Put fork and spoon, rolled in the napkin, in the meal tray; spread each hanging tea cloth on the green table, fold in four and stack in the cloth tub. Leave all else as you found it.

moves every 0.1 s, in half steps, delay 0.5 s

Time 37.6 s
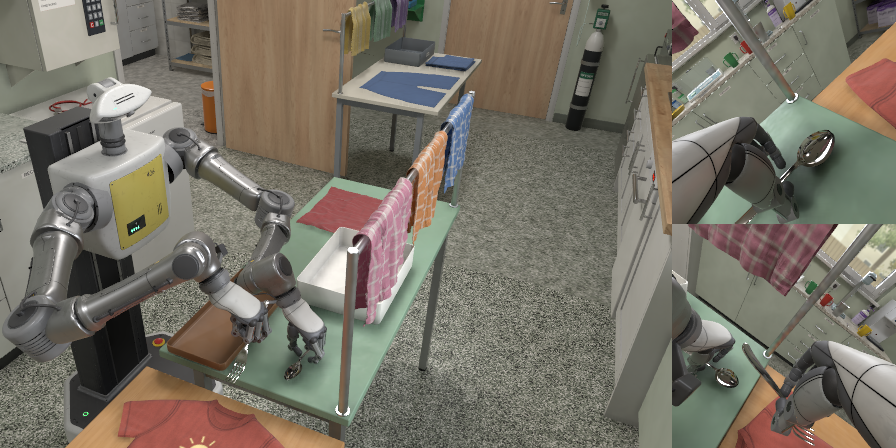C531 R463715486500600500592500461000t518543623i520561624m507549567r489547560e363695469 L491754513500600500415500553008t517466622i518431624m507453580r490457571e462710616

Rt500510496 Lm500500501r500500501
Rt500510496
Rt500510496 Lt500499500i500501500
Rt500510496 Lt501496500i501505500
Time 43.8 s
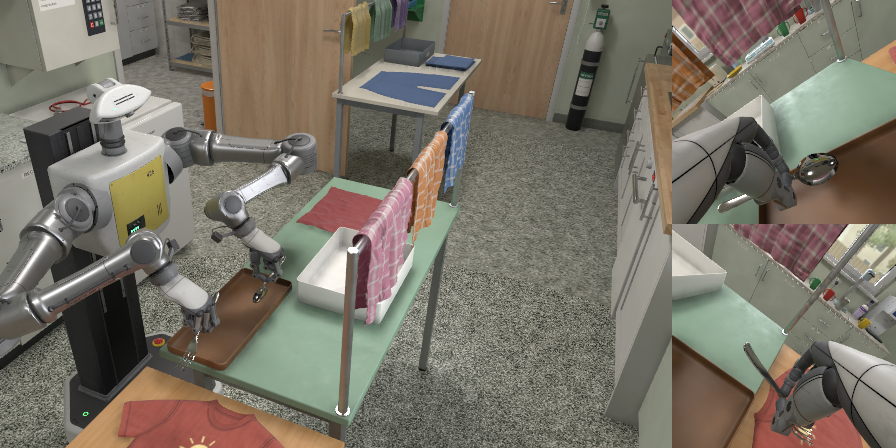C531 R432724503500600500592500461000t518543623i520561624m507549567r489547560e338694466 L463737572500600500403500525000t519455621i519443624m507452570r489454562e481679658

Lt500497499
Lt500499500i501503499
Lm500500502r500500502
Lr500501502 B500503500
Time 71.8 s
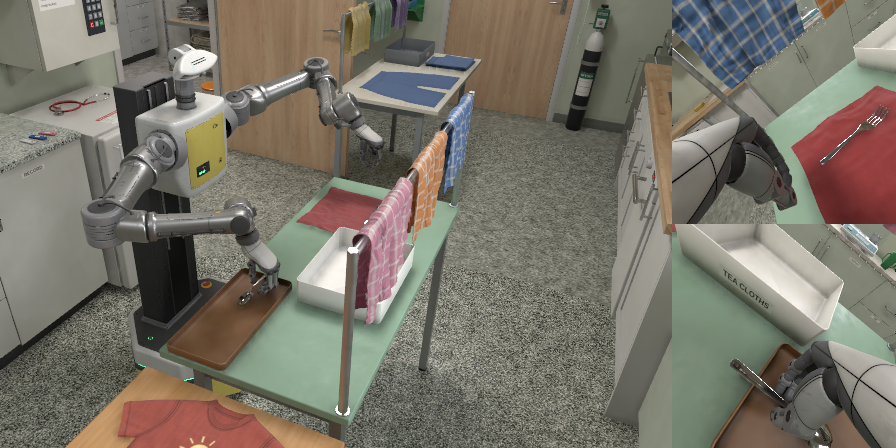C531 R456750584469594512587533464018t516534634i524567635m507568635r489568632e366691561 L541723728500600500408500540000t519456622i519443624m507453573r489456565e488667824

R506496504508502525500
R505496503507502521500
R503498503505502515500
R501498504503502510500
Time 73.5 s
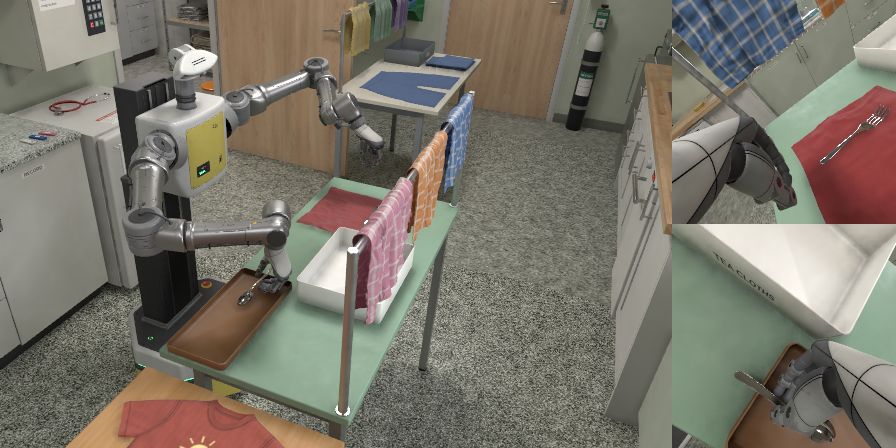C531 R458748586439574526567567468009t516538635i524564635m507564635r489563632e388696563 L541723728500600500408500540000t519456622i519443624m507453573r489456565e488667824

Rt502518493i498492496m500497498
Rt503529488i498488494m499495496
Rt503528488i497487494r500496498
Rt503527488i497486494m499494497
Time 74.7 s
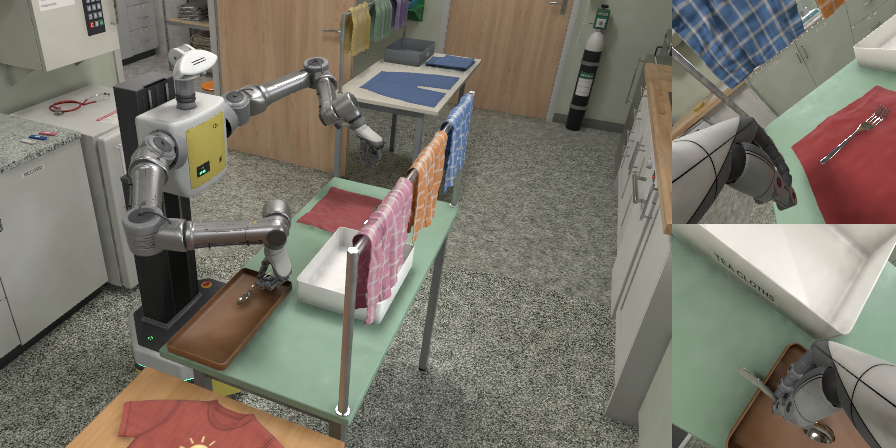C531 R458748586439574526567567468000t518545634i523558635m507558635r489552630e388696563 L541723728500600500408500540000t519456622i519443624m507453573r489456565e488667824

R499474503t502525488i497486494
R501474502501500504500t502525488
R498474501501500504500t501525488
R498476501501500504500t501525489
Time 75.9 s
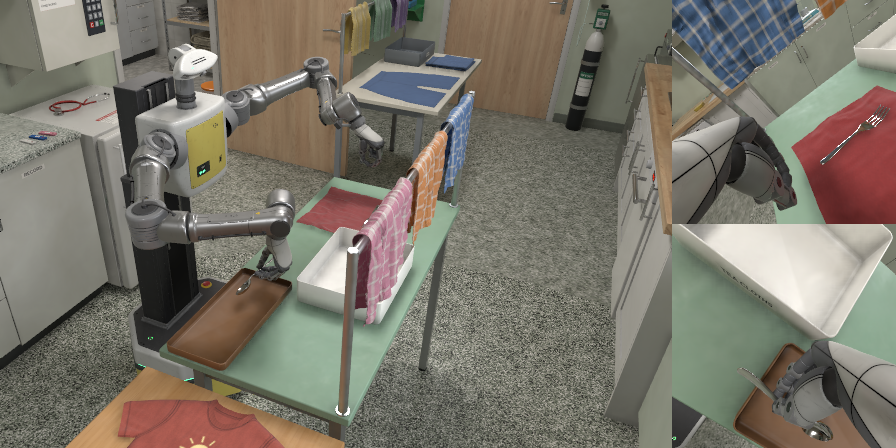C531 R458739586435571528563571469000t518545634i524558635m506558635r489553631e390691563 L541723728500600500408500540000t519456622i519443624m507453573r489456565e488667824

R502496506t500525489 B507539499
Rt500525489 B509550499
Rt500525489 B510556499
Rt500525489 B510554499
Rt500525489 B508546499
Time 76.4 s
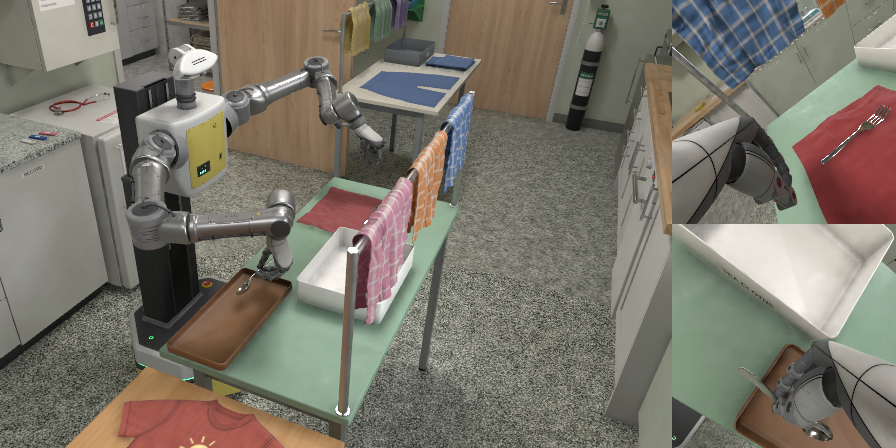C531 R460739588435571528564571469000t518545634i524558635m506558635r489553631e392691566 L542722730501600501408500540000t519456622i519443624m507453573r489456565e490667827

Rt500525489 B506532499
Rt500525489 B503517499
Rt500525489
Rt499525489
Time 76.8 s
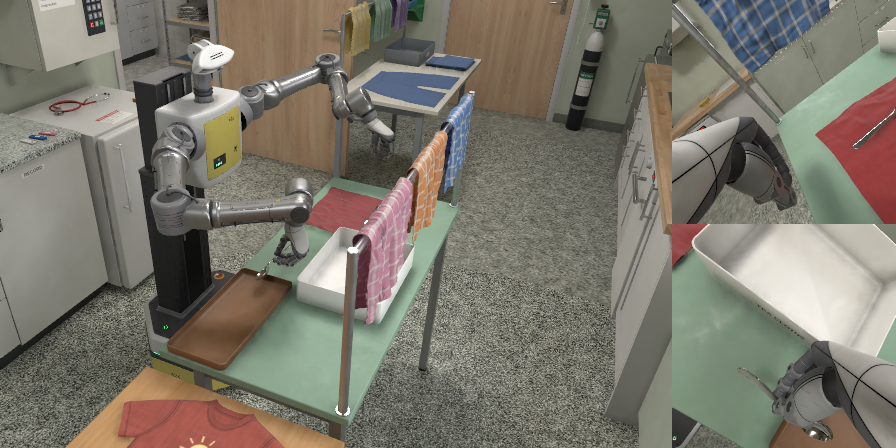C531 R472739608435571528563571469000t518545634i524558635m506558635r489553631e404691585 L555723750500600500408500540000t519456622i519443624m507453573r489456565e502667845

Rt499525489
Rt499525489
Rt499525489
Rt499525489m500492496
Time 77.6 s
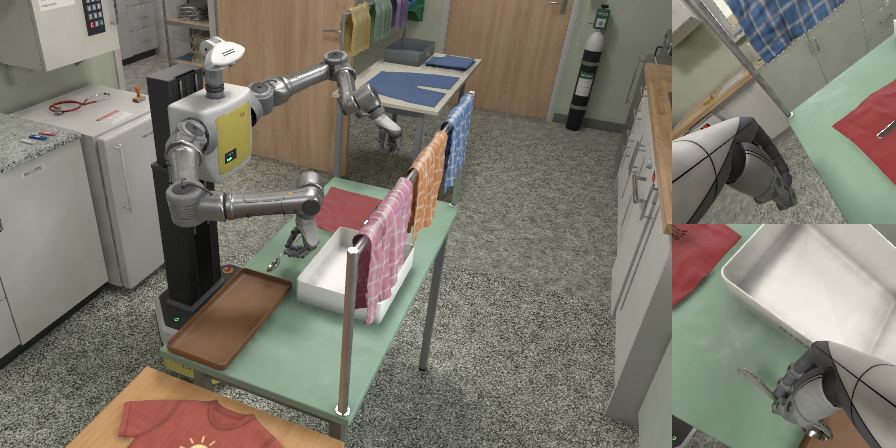C531 R477739615435571528563571469000t518545634i524558635m506558635r489553631e408691592 L560723756500600500408500540000t519456622i519443624m507453573r489456565e507667852

R499498504t499525489
R502498512t498525489
R508496525t498525489
R514494537t498525489
R520494548499498498500t498525489
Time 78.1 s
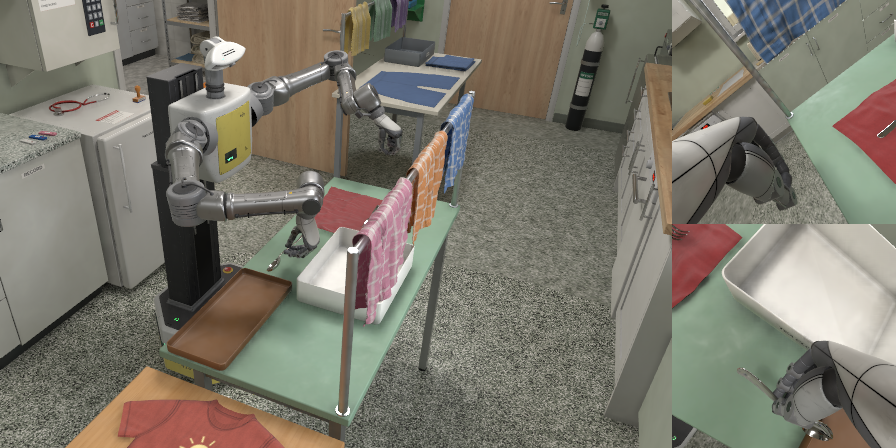C531 R476739615435571528563571469000t518545634i524558635m506558635r489553631e408691592 L560723756500600500409500540000t519456622i519443624m507453573r489456565e507667852

R524494560t498525489e539490510
R528494567501500497500t498524489e544488513
R529494569501500497500t498524489
R527496569t498524489
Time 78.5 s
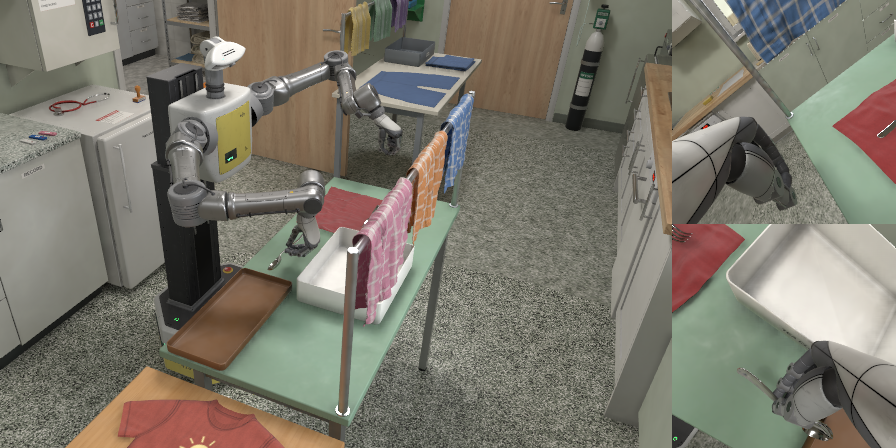C531 R478739618435571528563571469000t518545634i524558635m506558635r489553631e411691593 L560723756500600500409500540000t519456622i519443624m507453573r489456565e507667852

R528496567499498496500t498524489
R528496567t498524489
R529496569501500497500t498524489
R529496569501500497500t497524489
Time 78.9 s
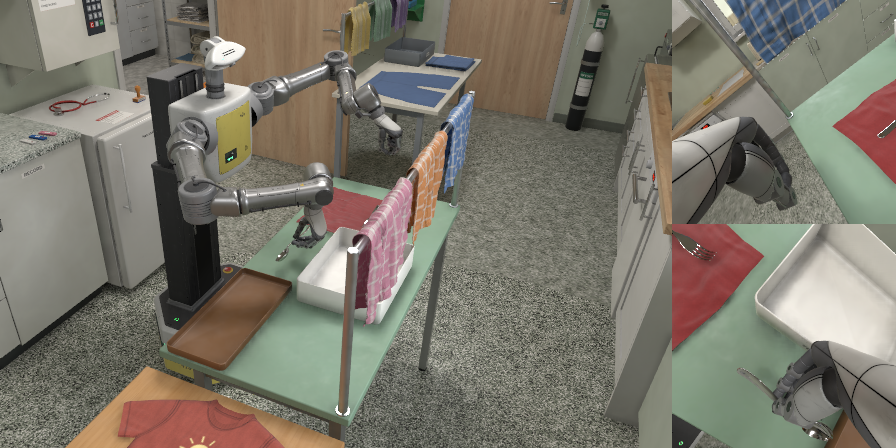C531 R483738630436571528564570469000t518545634i524558635m506558635r489553631e419690595 L560723756500600500408500540000t519456622i519443624m507453573r489456565e507667852

R529496569t497524489
R528496567501498496500t497524489
R530496566t497524489
R530498566t497524489
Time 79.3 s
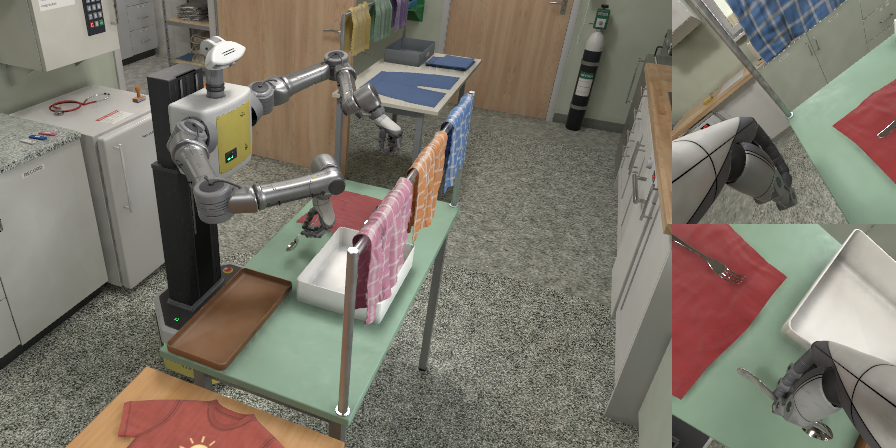C531 R489737644437573527566569470000t518545634i524558635m506558635r489553631e429692599 L560723756500600500409500540000t519456622i519443624m507453573r489456565e507667852

R532498565499500498500t497524489
R535498562499500496500t497524489
R542498558501500496500t497524489
R547500554501500496500t497524489
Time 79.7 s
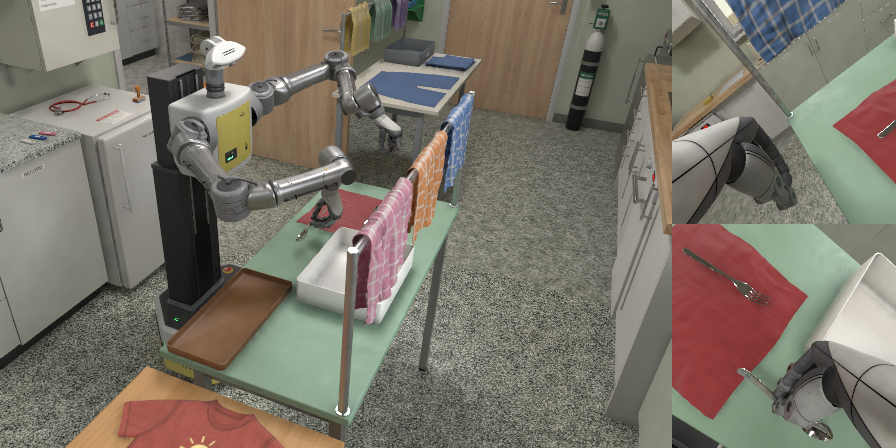C531 R496737658438574527568568470000t518545634i524558635m506558635r489553631e439693605 L560723756500600500409500540000t519456622i519443624m507453573r489456565e507667852

R552500548t497524489
R555500545499500496500t496524489
R556500543499500496500t496524489
R559500540499498496500t496524489
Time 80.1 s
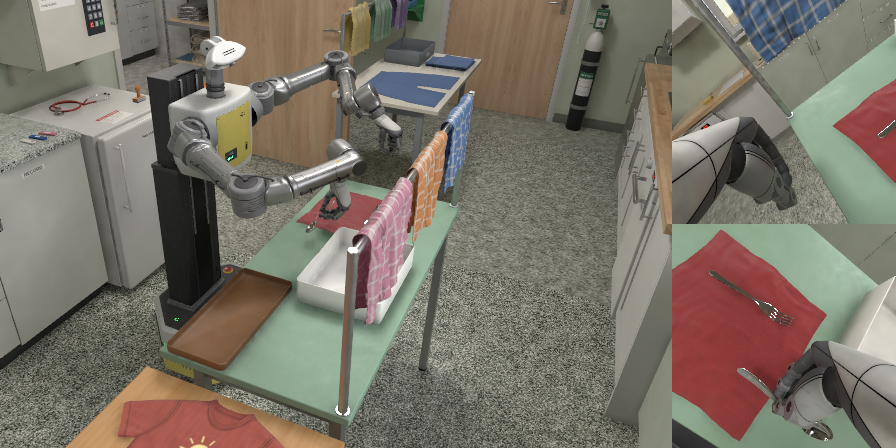C531 R503737671439575526569567470000t518545634i524558635m506558635r489553631e450693613 L560723756500600500409500540000t519456622i519443624m507453573r489456565e507667852

R560500535499500496500t496524489
R561502533500500494500t496524489
R562502530t496524489
R563502526499500496500t496524489
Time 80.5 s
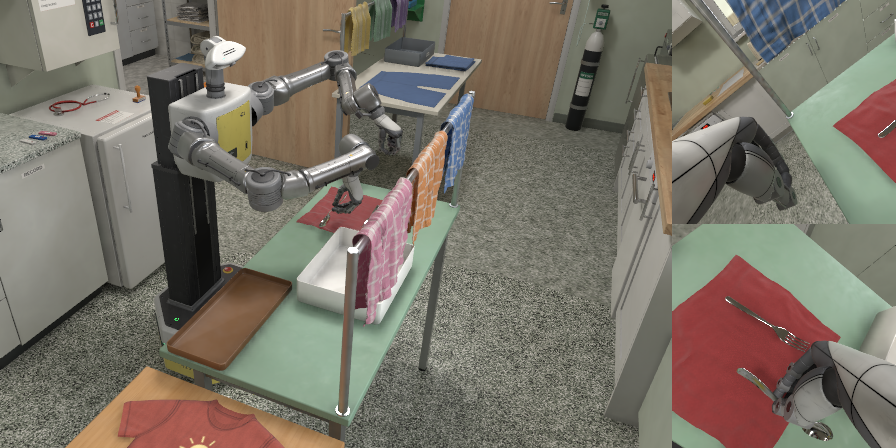C531 R515737681440576526570565470000t518545634i524558635m506558635r489553631e460692623 L560723757500600500408500540000t519456622i519443624m507453573r489456565e507667852

R564504523499500496500t496524489
R563508519498500494500t496524489
R553516514t496524489
R538520507t496524489
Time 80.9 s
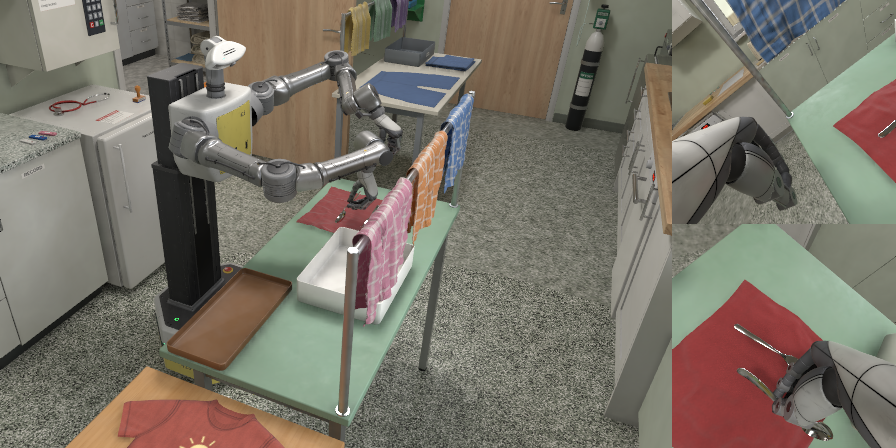C531 R528738689441577525571564471000t518545634i524558635m506558635r489553631e469691635 L560723757500600500408500540000t519456622i519443624m507453573r489456565e507667852

R523520501t495524489
R512514498t495524489r500499500
R504508499t495524489
Rt495524489
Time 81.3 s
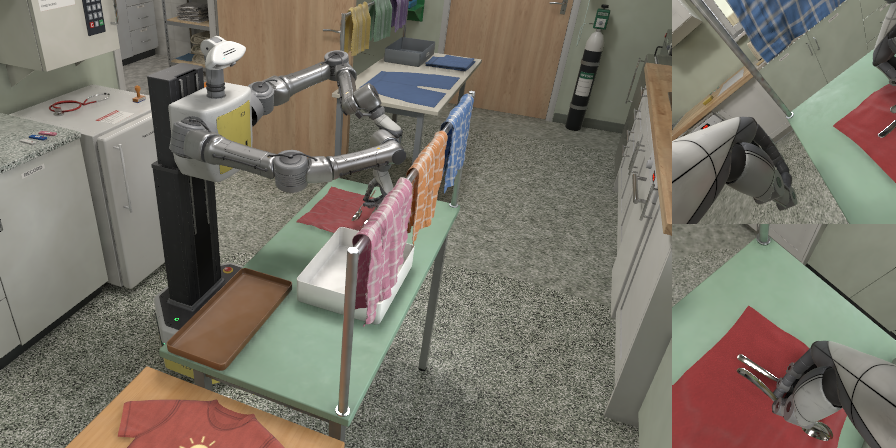C531 R542740693442578524572563470000t518545634i524558635m506558635r489553631e476689648 L560723757500600500408500540000t519456622i519443624m507453573r489456565e507667852

Rt495524489r500500499
Rt495524489
Rt495524489
Rt495524489r500499500
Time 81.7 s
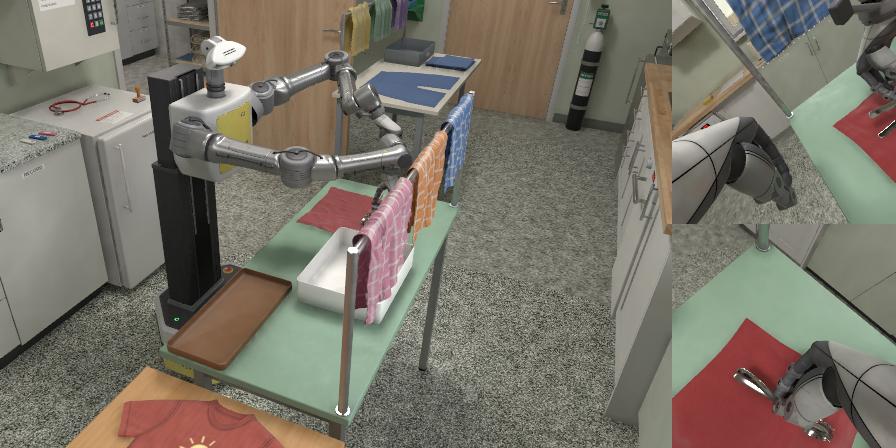C531 R547744694443578524573562470000t518545634i524558635m506558635r489553631e478690652 L560723756500600500409500540000t519456622i519443624m507453573r489456565e507667852

R497496497t495524489
Rt495524489
Rt494524489r500498499
R496498499t494524489
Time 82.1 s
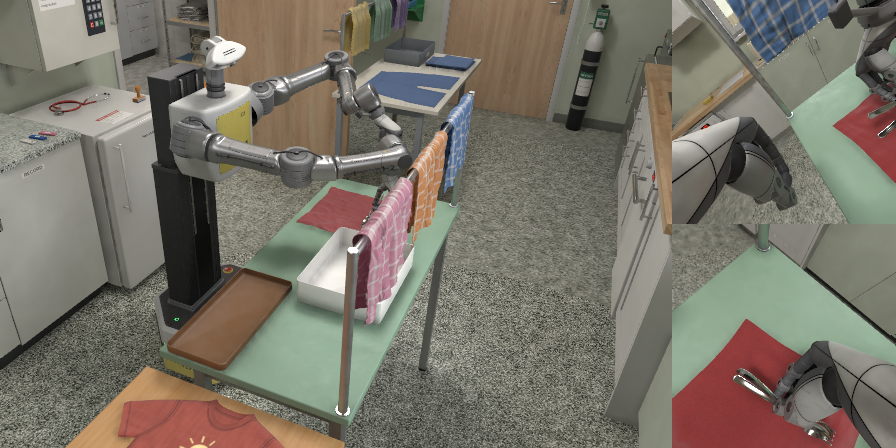C531 R547744694443579524573562470000t518545634i524558635m506558635r489554631e478690652 L560723757500600500409500540000t519456622i519443624m507453573r489456565e507667852

Rt494524489
Rt494524489
R497500499502498499500t494524489
R497502499502496499500t494524489
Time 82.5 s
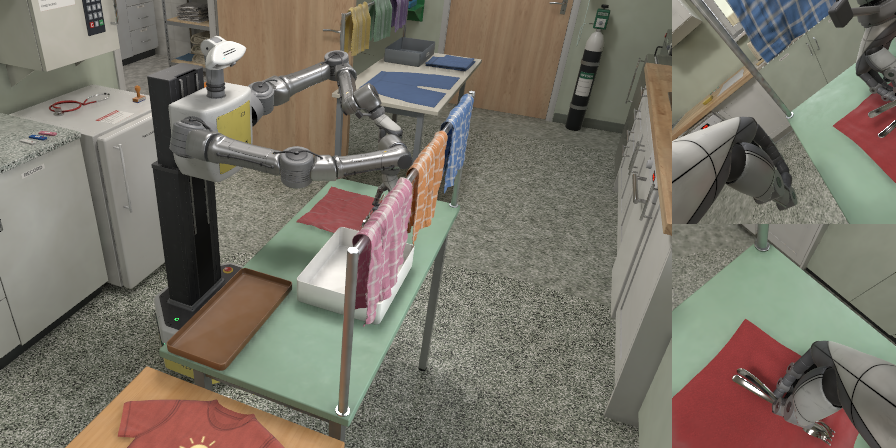C531 R547744694443579524573562470000t518545634i524558635m506558635r489553631e478690652 L560723757500600500409500540000t519456622i519443624m507453573r489456565e507667852

R497506499504494499500t494524489
R497510499505494496500t494524489r500499500
R497512497505494496500t494524489
R499512496505492496500t494524489r500501501
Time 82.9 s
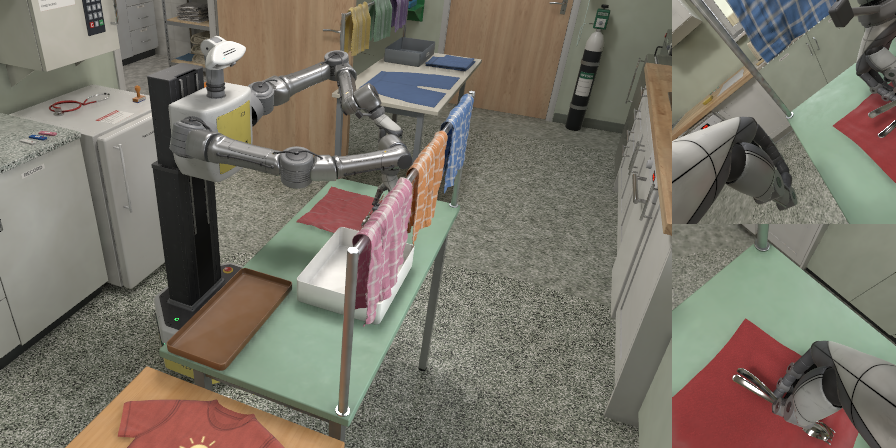C531 R547744694443579524573562470000t518544634i524558635m506558635r489553631e477690652 L560723757500600500409500540000t519456622i519443624m507453573r489456565e507667852

R499508498506492498500t494524489
R497506499t494524488r500503501
R496502499502498499500t493524488
Rt493524488r500499500
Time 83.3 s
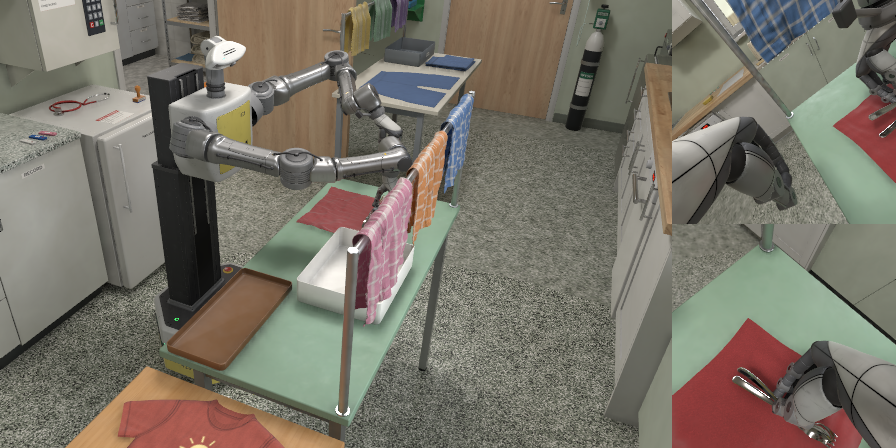C531 R547746694444579524575561475000t518544634i524558635m506557635r489552630e477692651 L560723757500600500409500540000t519456622i519443624m507453573r489456565e507667852

Rt493524489r500498499
Rt493524490m500494497r500497498
Rt496520492i498487494m500495497r500498499
Rt497509497i499495498m500498499r500499500
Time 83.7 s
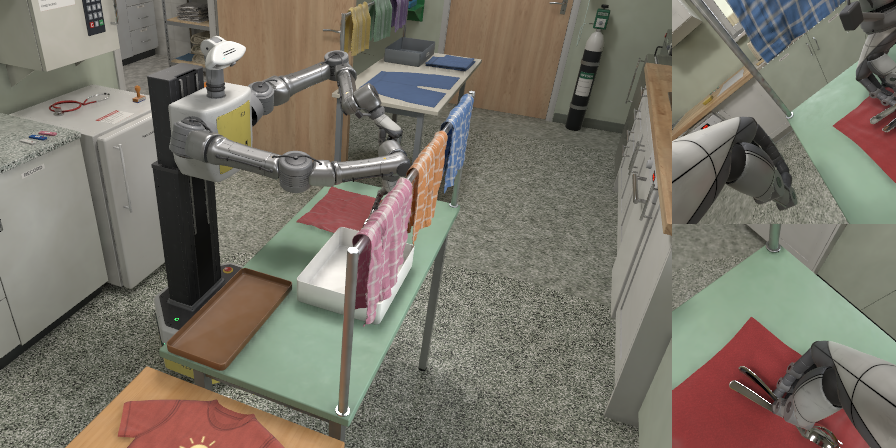C531 R547748693443579524576562480000t518544634i524558635m506556634r489553631e477694651 L560723757500600500409500540000t519456622i519443624m507453573r489456565e507667852

Rt500500499i500501500m499500500r500501501
Rm500501500r500502501
Rt500500499i500501500m500501500
Rt500500499m500502500r500503500
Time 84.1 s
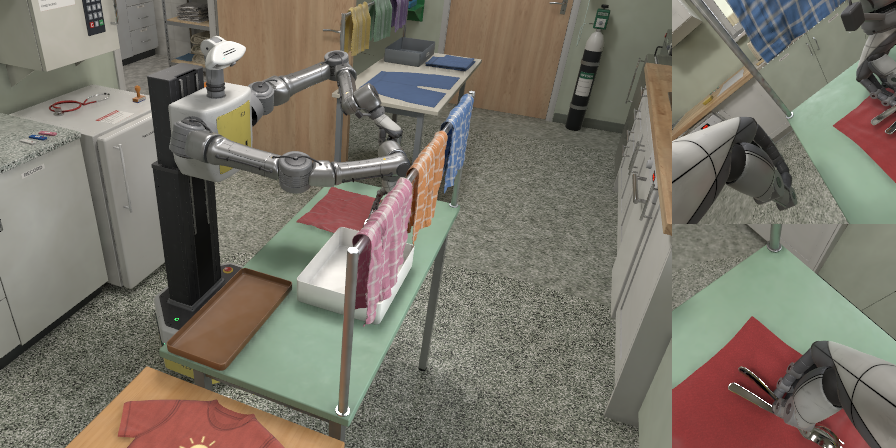C531 R547748694443579524576561480000t518544633i524558635m507556634r489552630e477694650 L560723757500600500409500540000t519456622i519443624m507453573r489456565e507667852

Rt500498500i500502500m500503500r500503500
Rt499494500i500506499m500507500r500508500
Rt498489501i500511500m500511501r500514500
Rt498490501m500511501r500512500
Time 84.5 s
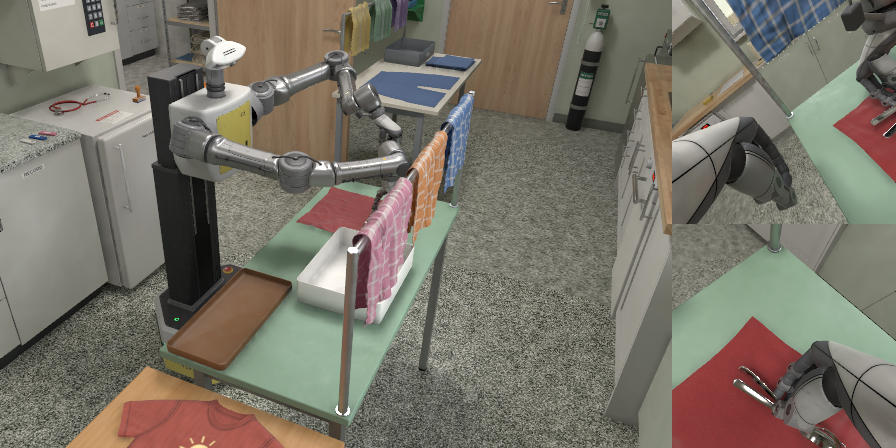C531 R547748693443579524576561480000t517542633i524560635m506557634r489553631e477694650 L560723757500600500409500540000t519456622i519443624m507453573r489456565e507667852

Rr500510500
Rr500505500
Rr500503500
hold
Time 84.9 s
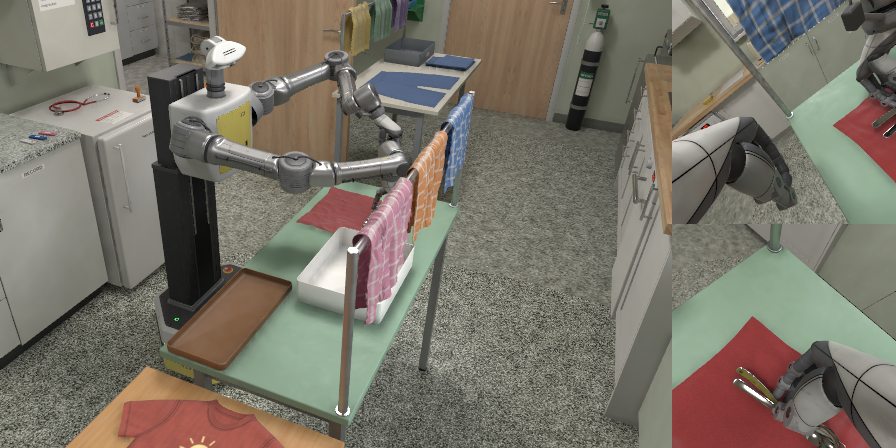C531 R547748693443579524576561480008t517539633i524564635m506562634r489559631e477694650 L560723757500600500409500540000t519456622i519443624m507453573r489456565e507667852

hold
hold
hold
hold
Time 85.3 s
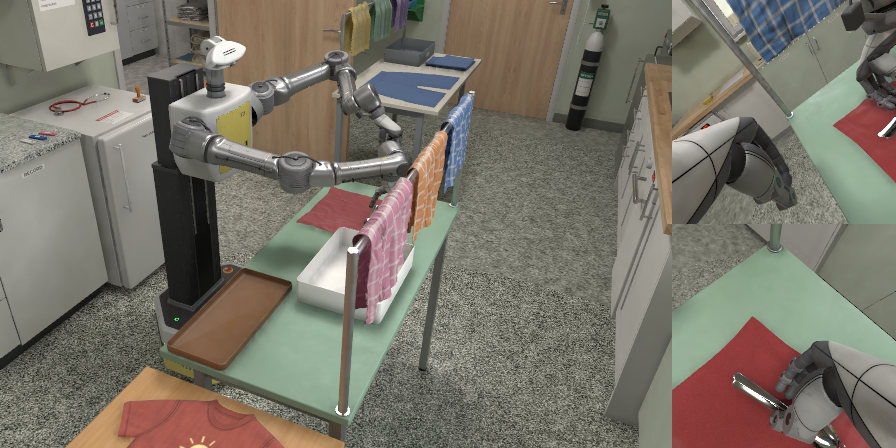C531 R547748693443579524576561480025t515530634i524572635m506571635r489572631e477694650 L560723757500600500409500540000t519456622i519443624m507453573r489456565e507667852

Lt500499500i500501500m500500501
Lt498507505i500494504m499501506r500501503
Lt495525513i499472513m498496531r500504521
Lt492540513i502455512m498464556r499485553
Lt492543506i505454505m499440553r498450562
Lt495532499i502471498m501444531r499434544
Lt497518497i504489498m501468507r501449515
Li502496499m501485500r501477500
Lr501488498
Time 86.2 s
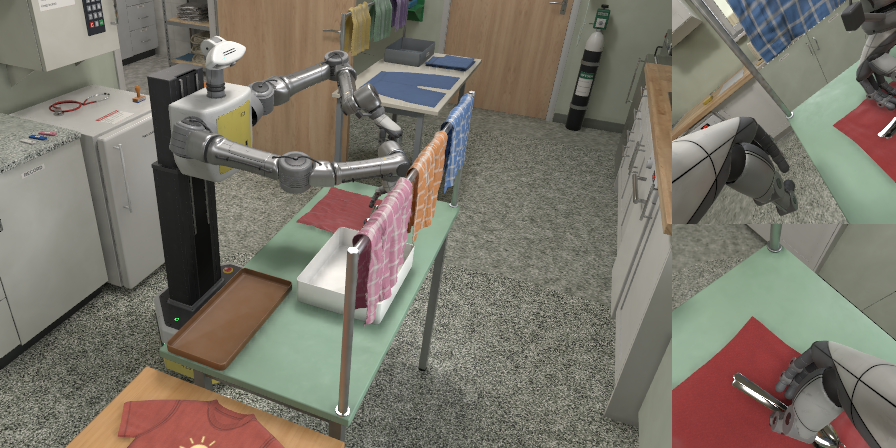C531 R547748693443579524576561480026t515530634i524572635m506572635r489572631e477694650 L560723757500600500409500540028t514477634i519416637m505450605r489460588e507667852

Rt500499500i500501500m500501500r500501500 Lt500499500i501500500m500501500r500498499
R497496499499500498500t499495500i500504500m500505500r500505500 L501500496t501494501i501504501m500508500r500504500
R499492498499500496500t499493500i500507500m500507500r500507500 L505502490t501491500i500508500m500512500r500510500
R503484497498500492500 L512506479t502490500i500510500m500511500r500511500
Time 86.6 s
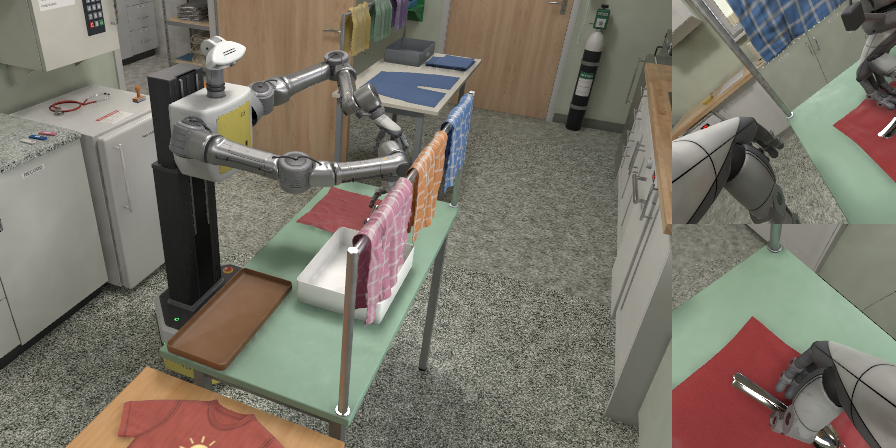C531 R547748693443579524576561480026t515530634i524572635m506572635r489572631e477694650 L560723757500600500409500540103t509509633i524388635m506393635r489395632e507667852

R503478497496502489500 L520508470t502490500i500510500m500511500r500511500
R505474496493502485500 L522512459500498500500t502490500i500510500m500511500r500511500
R506472494491502484500 L522516453t502489500i500511500m500511500r500511500
R506474492491504480500 L519518448498498501500t502489500i500511500m500511500r500511500
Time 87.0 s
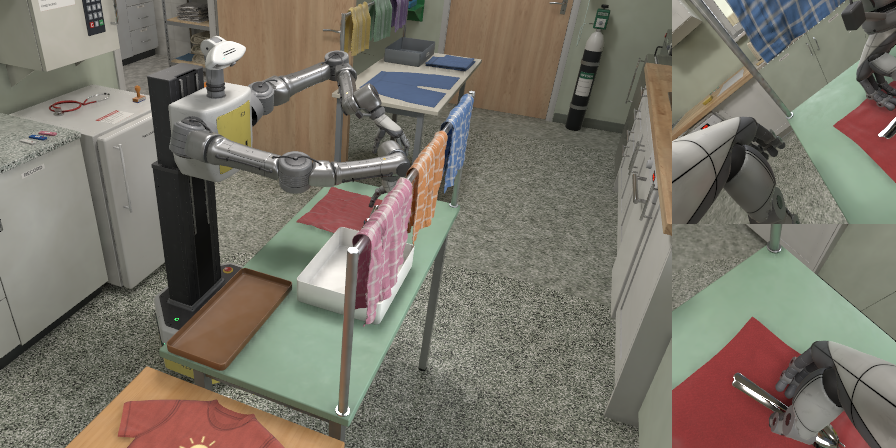C531 R547747693444579524577560480033t515526634i524575635m506576635r489576631e476693650 L561723756500600500409500540094t510504634i525392636m506397635r489396632e508667851

R502480487494506477500 L514518445494500502500t502489500i500511500m500511500r500511500
R498486480496506474500 L509518443492500501500t502489500i500511500m500505500r500505500
R495488472496506474500 L505516444494500500500t500501500i500502500m501500500r500503500
R491488465496506474500e471504450 L503516444494500502500t500497500i500502500m500502500r500502500
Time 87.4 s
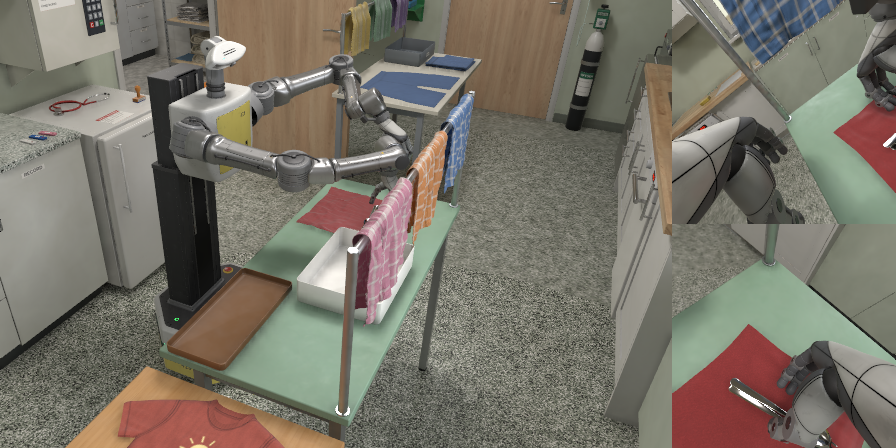C531 R549743693452585521582552476040t514523634i525579635m506579635r489579631e475690647 L565726748500600500408499540067t512492634i525405635m506411635r489410631e514670844

R489488459496508476500e466506448 L500516443494500502500t500501500i500502500m500502500
R485490454494508477500e464504449 L498516442494500502500t501496500i500505500r500501500
R483492449494506477500 L493516441492500501500t500499500i500501500
R480494445494506477500 L489516440492500501500t500494500i500503500m500502500e517518456
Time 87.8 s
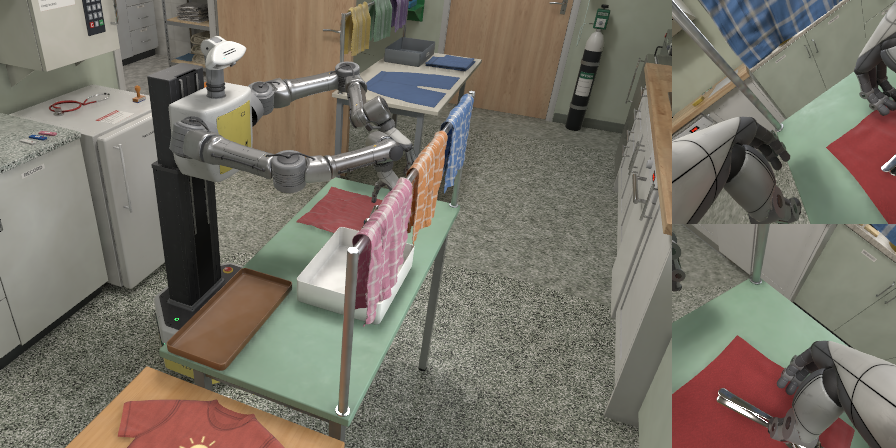C531 R551740689469593518589536471040t514523634i525579635m506579635r489579631e471688638 L568730737498600496408500539046t514480634i525418635m506419635r489419631e520675835

R480494444497506478500 L486516444494500502500t500499500i500501500m500501500
R481496447496506480500 L485512448496500501500t500499500i500502500
R483498453497504484500 L485510454496500501500t500500501m500499500
R484498465498502488500 L487506466496500501500t500499500
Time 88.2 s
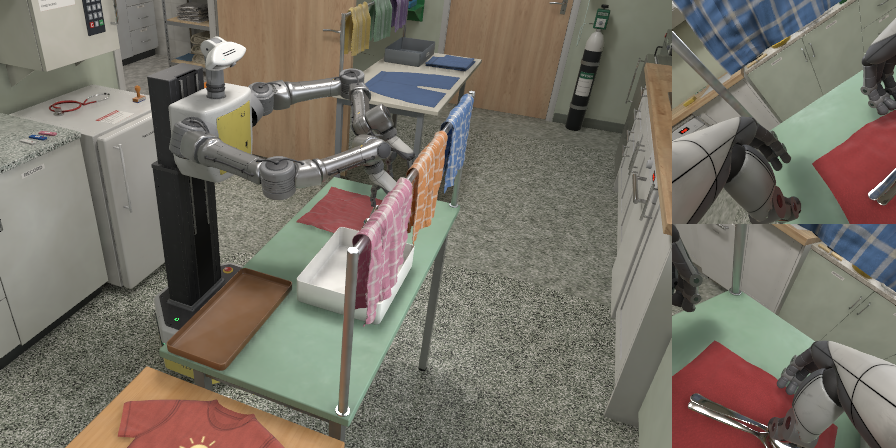C531 R549739680486598516592518465040t514523634i525579635m506579635r489579631e463688626 L568734725496600492408500540043t514479634i525420636m506421635r489421631e524680826

R488498475499502492500 L488504477t500499500
R493498485498502494500 L492502488
R496498495
hold
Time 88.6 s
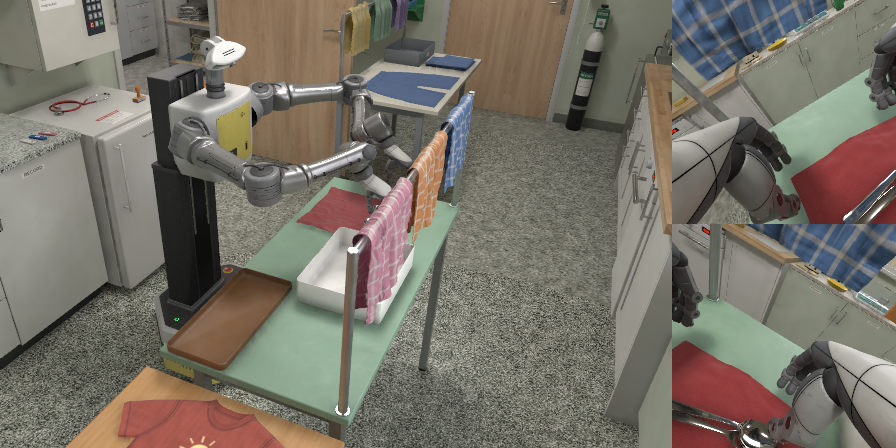C531 R546738669501599514592504462040t514523634i525579635m506579635r489579631e454688616 L566737714495599489408500540040t514478634i525421636m506422635r489421631e527682818

hold
hold
hold
R499502496498500501500 L499502496
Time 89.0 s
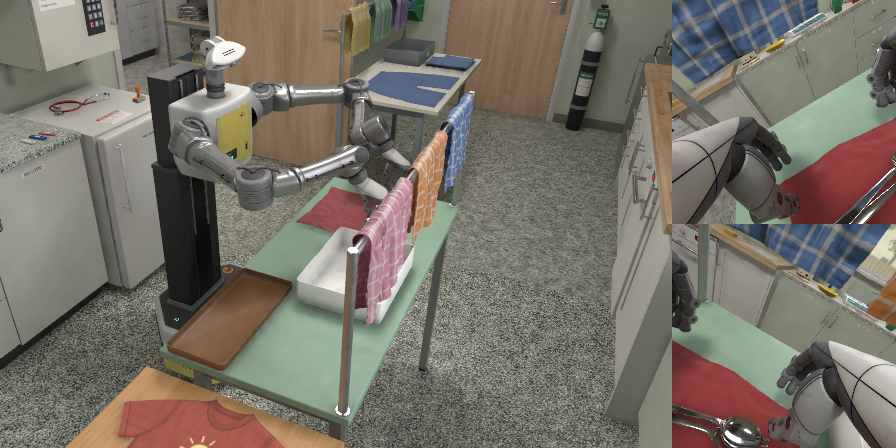C531 R545738665506599513592500461040t514523634i524579635m506579635r489579631e450689613 L564738710494599488408500540039t514477634i525422636m506421635r489421631e527684816

R499506492 L500506494
R500512487497500503500 L503512489503500497500
R501516485495500504500 L505516484507500496500
R501524483490500503500 L505522482509500495500
R501530483490500503500 L503528484509500495500
R499534490492500502500 L500534487508500498500
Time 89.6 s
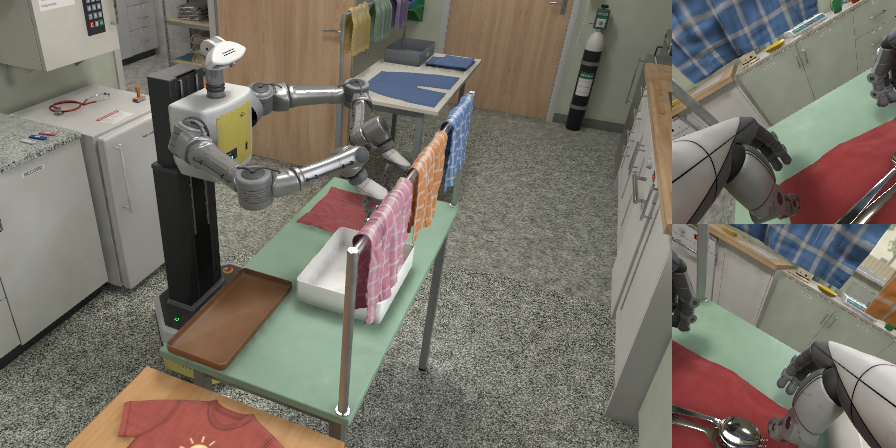C531 R545739664505599512592500461040t514523634i524579635m506579635r489579631e450689613 L565739710494599488408500540039t514477634i525422636m506421635r489421631e528684815

R496534495 L499536492
R497532497498500501500 L497532497e502516487
R497528499 L496528501
R496520501 L498518501499500498500
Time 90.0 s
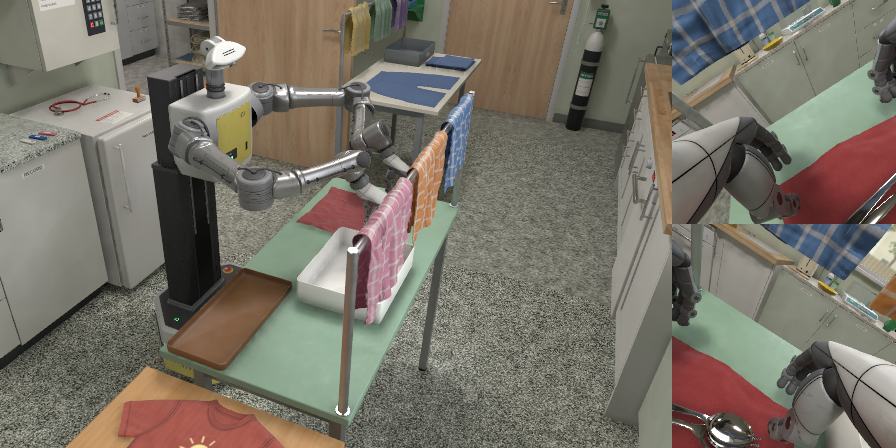C531 R546744660503600507592500460040t514523634i524579635m506579635r489579631e451690614 L566744707497600493408500540039t514477634i525422636m506421635r489421631e529687809

R498512501 L498512501
R498506501 L497506499
hold
L498502501
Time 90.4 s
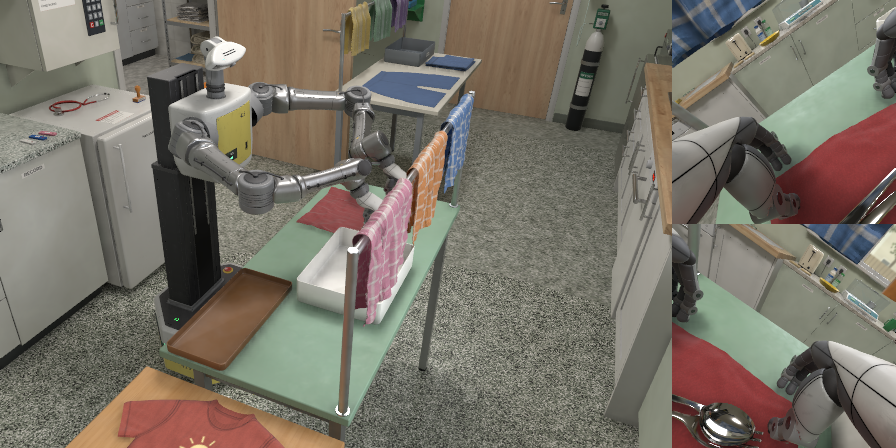C531 R546751659502600505592500461040t514523634i524579635m506579635r489579631e451693614 L566751706497600495408499540039t514477634i525422636m506421635r489421631e529690807

Rm500500501 Lt500501500
Rt500502500i500499500r500498500 Lt500499500i500502500m500501500r500502500
R496502501t501505500i500496500m500496500r500495500 L496502501t501495500i500505500m500504500r500505500
R494502502m500496500 L494502502i500505500r500505500
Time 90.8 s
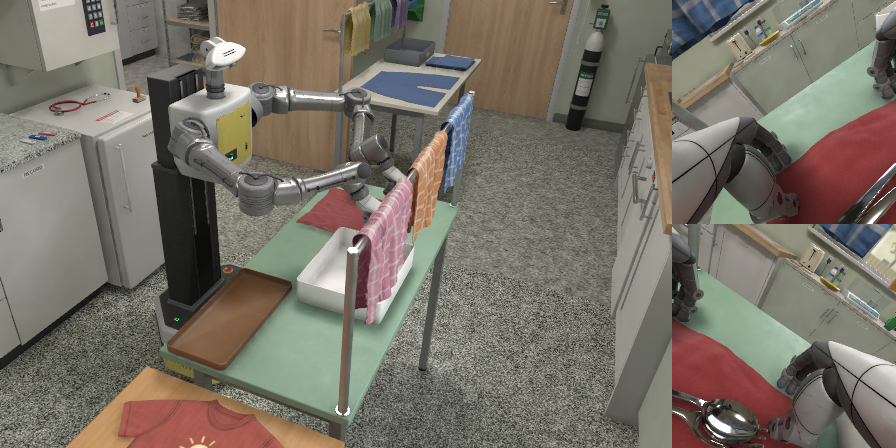C531 R546752660502600505592500461040t514523634i524579635m506578635r489579631e451694614 L566752705498600495408500540039t514477634i525422636m506421635r489421631e529691807

R492502502t501504500i500496500r500495500 L492502502i500505500m500504500r500505500
R490502503t501504500i500496500m500496500r500495500 L493502504t501496500i500505500m500504500r500505500
R490502503i500496500m500496500r500495500 L491502505i500505500m500504500r500505500
R490502503t500503500i500496500r500495500 L490502503t500497500i500505500m500504500r500505500
R492502502t500503500i500495500m500496500r500495500 L490502503t500497501i500506500m500504501r500505500
R490502503r500495500 L492502502t500497501i500506500m500504501r500505500
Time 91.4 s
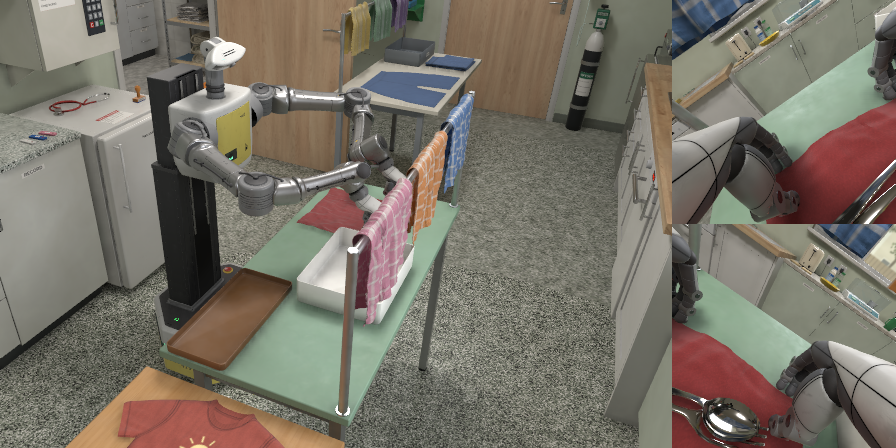C531 R545752660502600505592500461032t515527634i524575635m506575635r489574631e451694614 L566752706498600495408500540031t515473634i525427636m506425635r489426631e529691807

R490502503t500502501i500495500m500496501r500495500 L493502504t500497500i500506499m500504500r500505500
R490502503t500502501i500495500m500496501r500495500 L491502505t501495500i500506500m500505500r500505500
R490502503t500502501i500495500r500495500 L491502505t501495500i500505500m500505500r500506500
R490504503t501504500i500495500m500495500r500495500 L490502503i500505500m500505500r500506500
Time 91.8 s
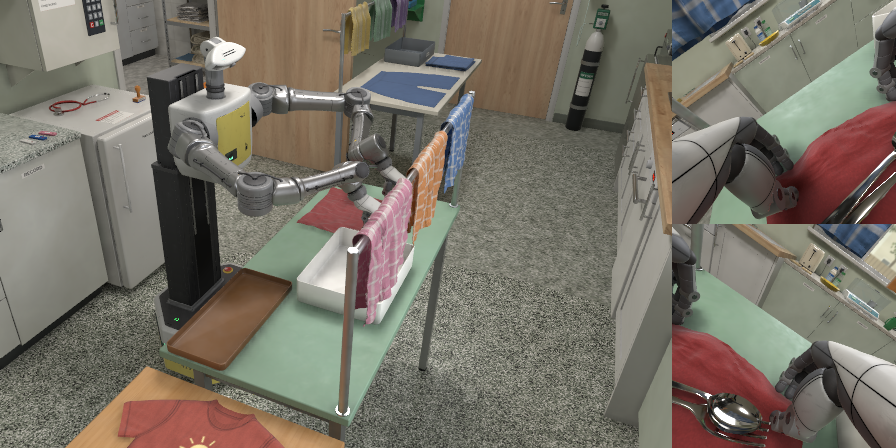C531 R544752660502600505592500461022t516532634i524570635m506571635r489568631e450694613 L564752706498600495408500540021t516468634i525433636m506430635r489432631e529691808

R490504503t501505500i500495500m500495500r500495500 L492502502t501496500i500506500m500505500r500506500
Rt501505500i500495500m500495500r500495500 L492502502t501496500i500506500m500505500r500506500
R495504504t501505500i500494500m500495500r500495500 L495502504t501496500i500506499m500505500r500506500
Rt501506500i500492499m500495500r500495500 Lt501495500m500505500
